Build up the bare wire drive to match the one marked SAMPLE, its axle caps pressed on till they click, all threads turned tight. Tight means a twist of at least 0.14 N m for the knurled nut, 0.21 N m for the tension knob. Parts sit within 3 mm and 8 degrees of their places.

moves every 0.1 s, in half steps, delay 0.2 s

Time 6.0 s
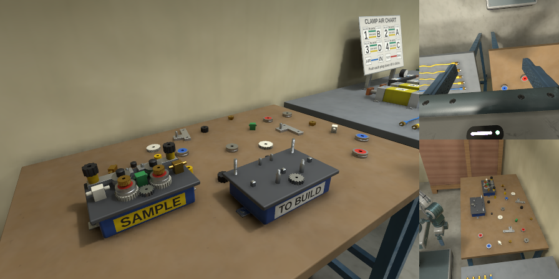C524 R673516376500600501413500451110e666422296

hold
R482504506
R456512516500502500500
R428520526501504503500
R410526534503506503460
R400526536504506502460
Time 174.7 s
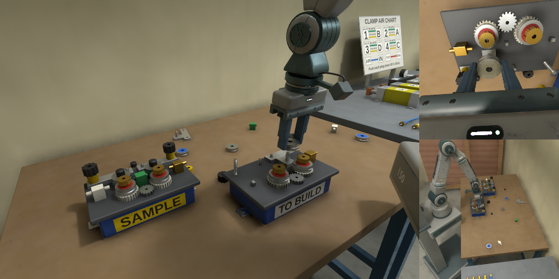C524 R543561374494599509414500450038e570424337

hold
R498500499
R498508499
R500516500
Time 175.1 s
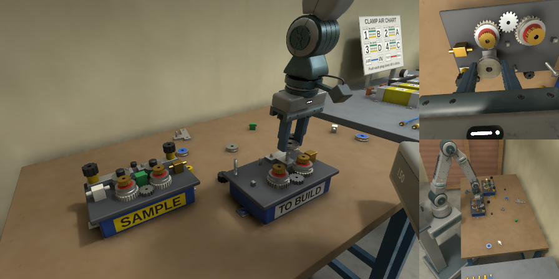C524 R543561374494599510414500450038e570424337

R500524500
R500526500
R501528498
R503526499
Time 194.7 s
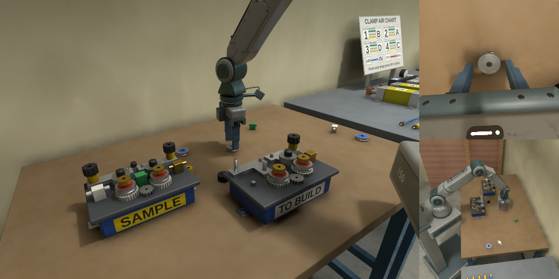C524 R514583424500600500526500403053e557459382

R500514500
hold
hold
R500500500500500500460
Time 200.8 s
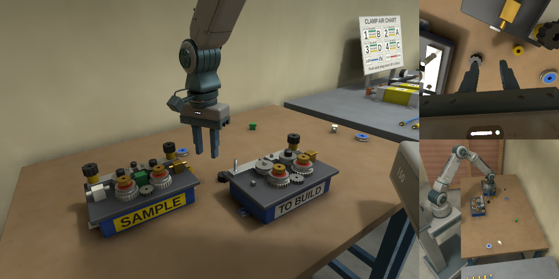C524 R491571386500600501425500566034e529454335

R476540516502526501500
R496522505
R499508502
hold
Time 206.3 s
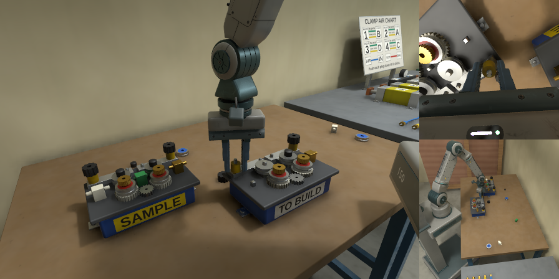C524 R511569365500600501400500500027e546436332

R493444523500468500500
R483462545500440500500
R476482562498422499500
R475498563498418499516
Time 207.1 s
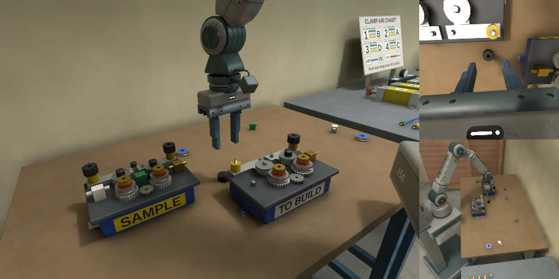C524 R506563380500600500422500437043e548438345

R501574498
R501546498
R500522500
hold
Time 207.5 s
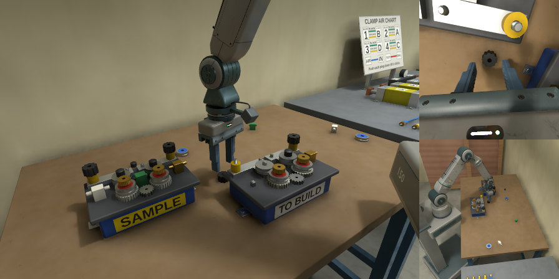C524 R505580382500600500430500429043e541447351

hold
hold
hold
R500516500
R498532499
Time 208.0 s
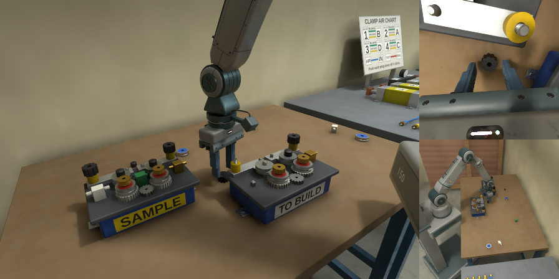C524 R505581382500600500430500429043e541448352

R498532499
R500516500
hold
R502502501
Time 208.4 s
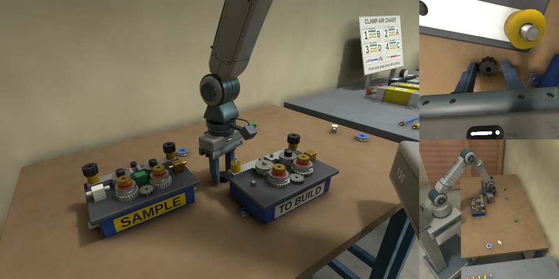C524 R505586382500600500430500429043e539451353

R500502500500500500460
R500500500500500500460
R500500500502500501468
R500500500
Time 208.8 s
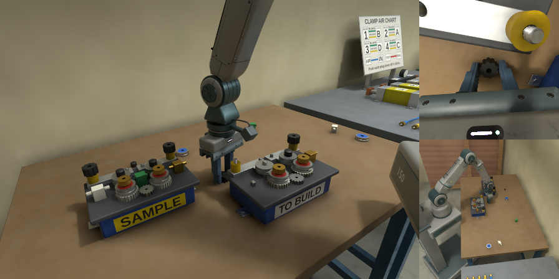C524 R505587382500600500430500429028e538452353

R500500500500500500500
hold
hold
hold
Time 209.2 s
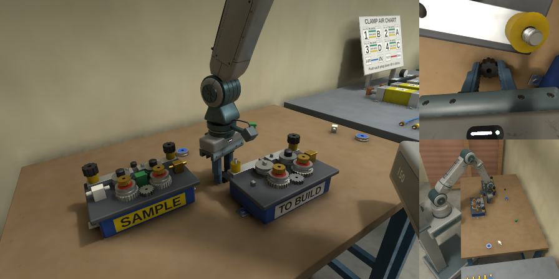C524 R505587382500600501430500429028e538451353

R500468500
R500432500
R500394500
R501380498500494500500
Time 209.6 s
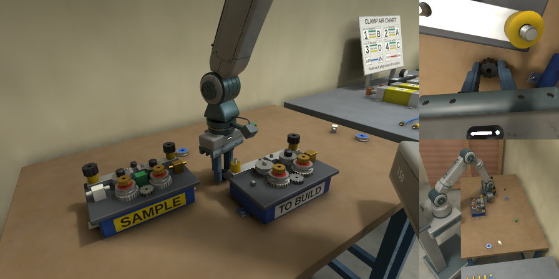C524 R505580382500600501429500429028e541447351

R502388494500472500500
R506412492500444500500
R507450490498422499500
R505482487498410499500
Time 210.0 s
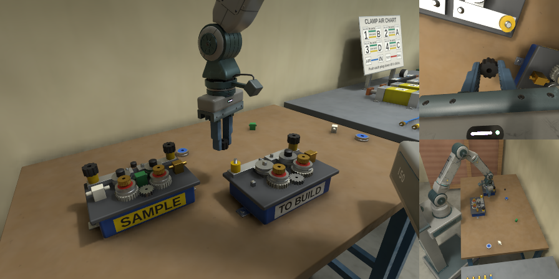C524 R505559381499600501444500417028e553435345

R504500484500404500500
R504500484500402500500
R506500485500402500500
R506500485500402500500
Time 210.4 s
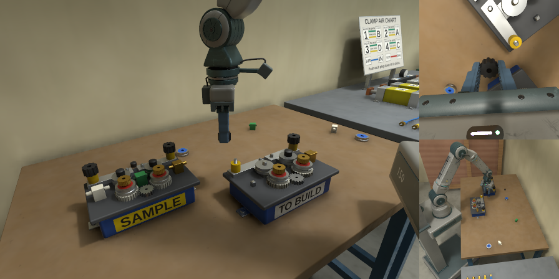C524 R506556378499600500507500400028e558433348

R506500485500402500500
R506500485500404500500
R506500485500404500500
R506500485500402500500
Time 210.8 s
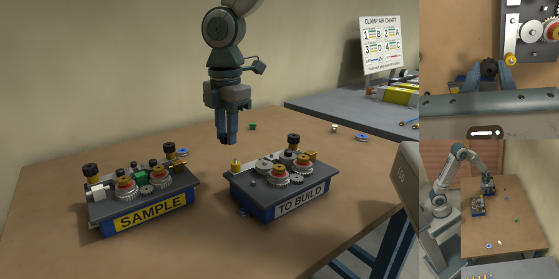C524 R507556375500600500569500428028e562432352

R506500485500402500500
R506500485499402502500
R506500485499402502500
R506500485500402500500
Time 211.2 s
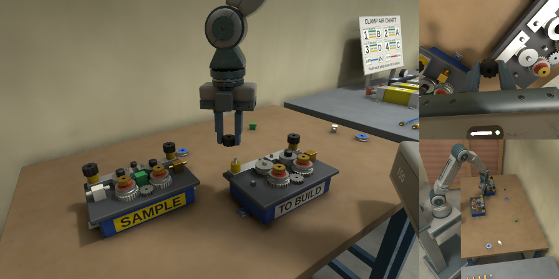C524 R509556372500600500599500488028e566432356

R506500485500404500500
R506500485500404500500
R506500485500402500500e515504515
R506500485500402500500
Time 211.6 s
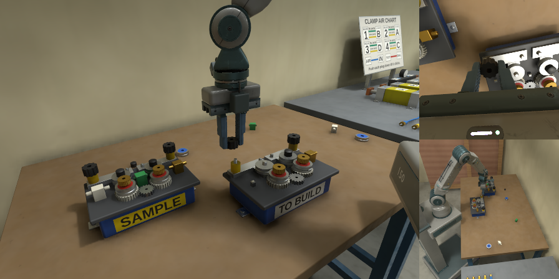C524 R510556369499600500584500554028e569433360

R506502485500406500500
R505504487500416500500
R504512491500440500500
R500518494500466500500e498516525
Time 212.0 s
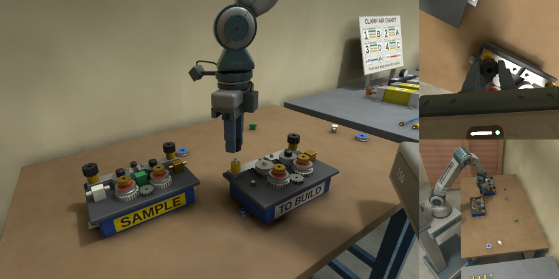C524 R511557366500600500534500594028e572434364

R501514498499486502500
R500506500
R501500498500500500500
hold
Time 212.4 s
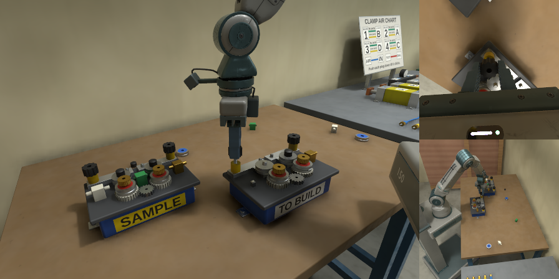C524 R511559365499600500518500598028e572436368

hold
R501510503
R501518503
R499522502
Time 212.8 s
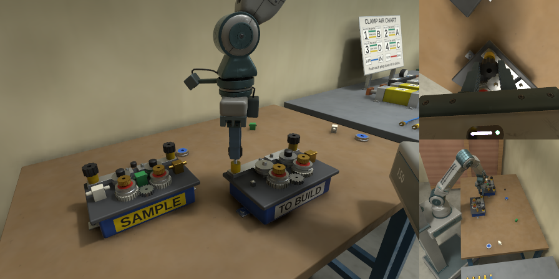C524 R511560365499600500519500598028e571437368

R500518500
R500512500
hold
hold
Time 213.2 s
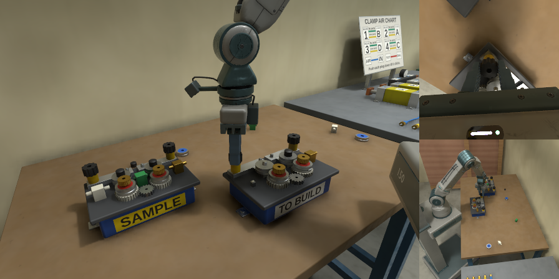C524 R511563365499600500519500598028e569439369

R500504500500548500500
R500504500500598500500
R500504500500626500500
R500502500500628500500
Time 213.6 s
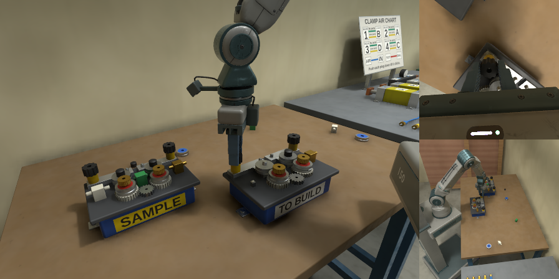C524 R511563365499600500548500588028e568437366

R502502501500628500500
R500502500500628500500
R500502500500630500500
R502502501500630500500
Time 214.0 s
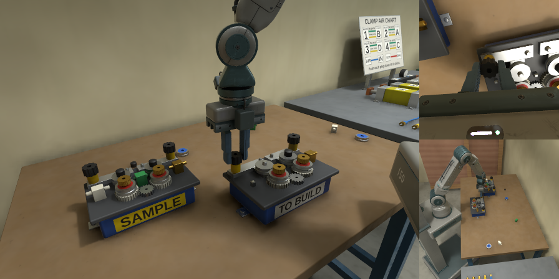C524 R511563365499600500598501518028e564434357

R502502501500628500500
R502502501500628500500
R502502501500628500500
R502502501500628500500
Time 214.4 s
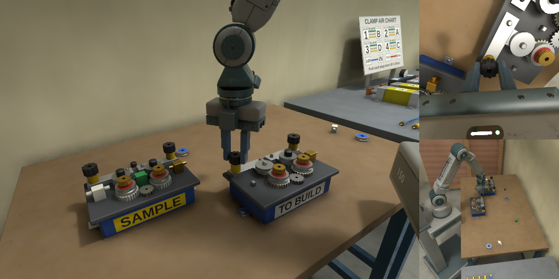C524 R511563365499600501575501434028e560433349

R502502501500628500500
R502502501500628500500
R502502501500628500500
R502502501500628500500
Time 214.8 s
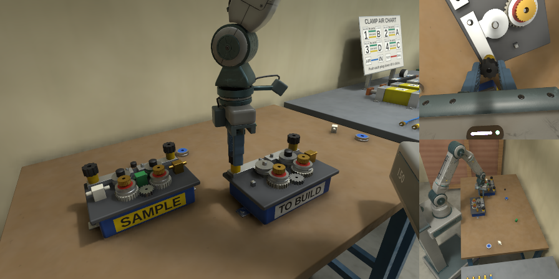C524 R511563365500600501496501400028e556432342

R502502501500628500500
R502502501500628500500
R502502501500628500500
R502502501500628500500e476508455
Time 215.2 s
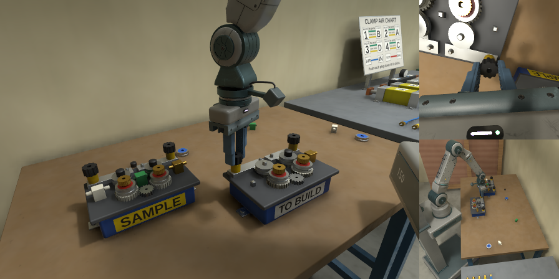C524 R511563366500600501419500441028e552433335

R502500501500628500500
R502500501500628500500
R502500501500628500500
R500500500500626500500
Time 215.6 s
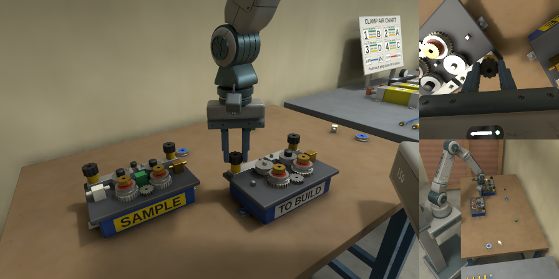C524 R511563366500600500404500526028e547434326

R500500500500626500500
R500500500500626500500
R500500500500628500500
R500500500500626500500
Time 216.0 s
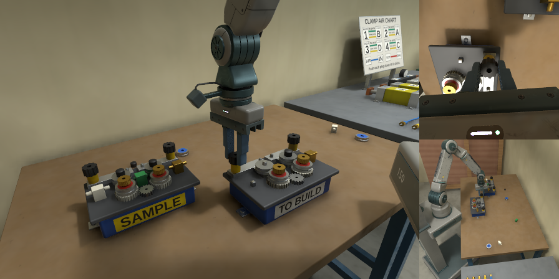C524 R511563366500600500460499592028e543438318

R500500500500626500500
R500500500500618500500
R500500500500578500500
R500500500500532500510
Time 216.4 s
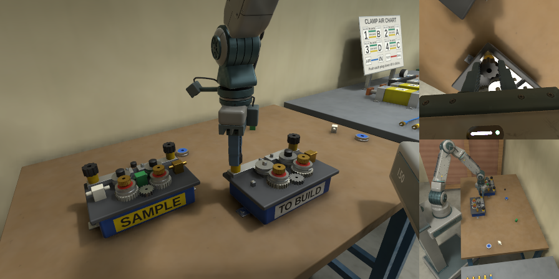C524 R511563366500600501544500590028e538442309

R500500500500506500507
hold
hold
R502500501500490500500
